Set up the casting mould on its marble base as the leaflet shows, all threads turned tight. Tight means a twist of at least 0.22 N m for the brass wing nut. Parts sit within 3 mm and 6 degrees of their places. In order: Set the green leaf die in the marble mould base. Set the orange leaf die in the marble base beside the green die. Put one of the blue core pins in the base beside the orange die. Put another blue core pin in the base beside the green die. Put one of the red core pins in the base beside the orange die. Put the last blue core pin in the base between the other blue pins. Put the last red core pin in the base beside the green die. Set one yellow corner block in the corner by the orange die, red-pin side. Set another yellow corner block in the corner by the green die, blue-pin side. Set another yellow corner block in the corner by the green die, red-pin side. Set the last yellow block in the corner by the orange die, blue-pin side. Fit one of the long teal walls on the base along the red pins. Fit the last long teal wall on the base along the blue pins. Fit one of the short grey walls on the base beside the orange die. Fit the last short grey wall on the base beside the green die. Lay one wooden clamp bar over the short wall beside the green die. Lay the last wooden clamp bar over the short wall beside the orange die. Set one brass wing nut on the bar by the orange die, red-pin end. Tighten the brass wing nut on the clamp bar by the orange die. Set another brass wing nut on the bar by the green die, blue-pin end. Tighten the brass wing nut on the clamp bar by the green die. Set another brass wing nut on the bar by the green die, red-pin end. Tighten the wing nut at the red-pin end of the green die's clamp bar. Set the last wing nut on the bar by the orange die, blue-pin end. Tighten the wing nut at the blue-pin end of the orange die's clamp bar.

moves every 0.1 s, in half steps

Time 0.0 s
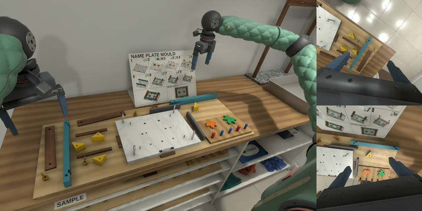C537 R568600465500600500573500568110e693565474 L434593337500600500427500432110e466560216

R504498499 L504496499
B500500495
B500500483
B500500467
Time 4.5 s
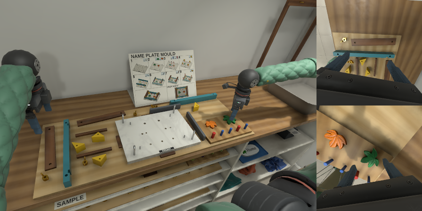C537 R616648429500600500541500591077e739581454 L411623369500600500480500598110e447601252

hold
R502496499
hold
R502500499
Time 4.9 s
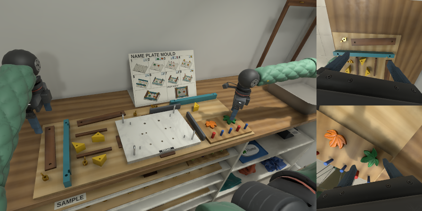C537 R616648429500600500541500591077e740581454 L411623369500600500480500598110e447601252

R502510499
R501522498
R501534498e485516509
R501540498e487520509
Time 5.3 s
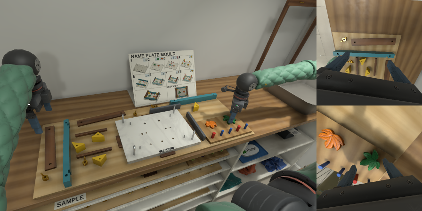C537 R616653429500600500541500591077e739583454 L411623369500600500480500598110e447601252

R502534499e490518508
R502522499
R502510499
hold
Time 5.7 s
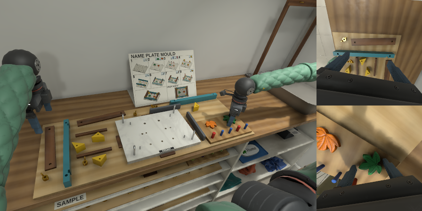C537 R616659429500600500541500591077e738585455 L411623369500600500480500598110e447600252

hold
R502496501499500502460
R502496501499500502460
R502498499500500500460
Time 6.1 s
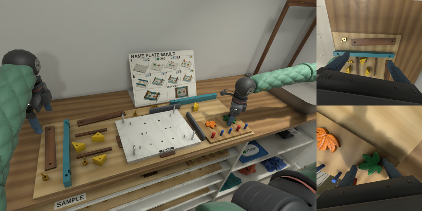C537 R616659429499600500541501591063e739586455 L411623369500600500480500598110e447600252

R501498498500500500460
R501498498500500500490
R502498499500500500490
R502498499500500500490
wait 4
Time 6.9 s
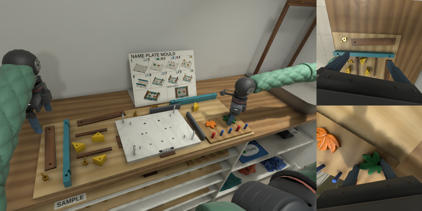C537 R616659429500600500541501591061e738585455 L411623369500600500480500598110e447600252

R502478499
R497458497
R470448490
R441454480e425468519
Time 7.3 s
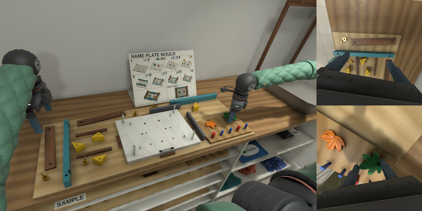C537 R615653429499600500541501591061e736582455 L411623369500600500480500598110e447601252

R415464471e394468526
R401476469e379478526
R397486466e374488522
R395490466e371492518
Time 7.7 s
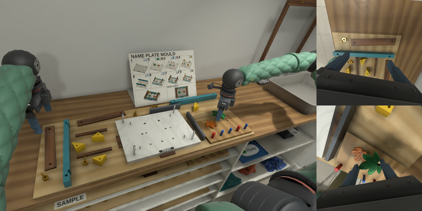C537 R593647422500600500541500591061e712576460 L411623369500600500480500598110e447601252

R395494466e370498513
R395496466e370496505
R394498464
R395498466
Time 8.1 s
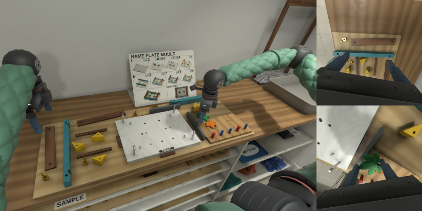C537 R569646415500600500541500591061e686574461 L411623369500600500480500598110e447601252

R393498465e376506490
R393496465e380506485
R393496465e380506478
R393498465e381508473
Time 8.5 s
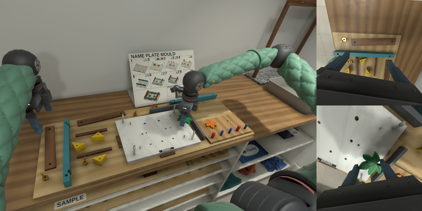C537 R546646407500600500541500591061e661574458 L411623369500600500480500598110e447601252

R393498465
R395498466
R395498466
R395502466
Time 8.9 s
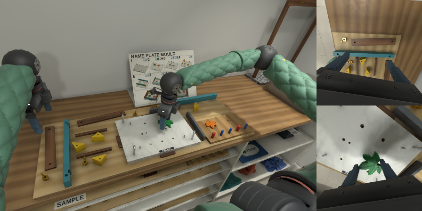C537 R525647401500600499541500591061e638576451 L411623369500600500480500598110e447601252

R401510467e398522454
R412516473e408522455
R439522482e431524465
R468526489
